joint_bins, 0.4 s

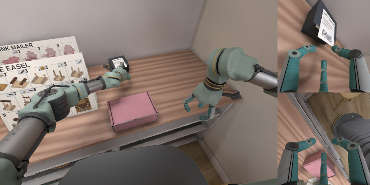R joints 63 61 -58 131 134 -132 -16, 367 -293 951, 0 0 -100, -64 77 0, 50, tips 0 -33 146, 28 17 147, -29 16 147. L joints 69 7 -95 54 24 -38 -93, 774 -4 851, 83 -23 -50, 48 -14 86, 49, tips 0 33 146, 28 -16 146, -28 -16 147. Torso joints 374. Base. Head -8 49. Camera 104 -13 1406, 65 -9 -75, -14 -99 0

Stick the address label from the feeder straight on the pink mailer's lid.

128 128 128 128 128 128 128 90 128 128 128 128 128 128 128 128 128 135 105 108 60 155 182 90 70 128 124 128 124 130 128 133 131 128 128 128 128 128 128 128
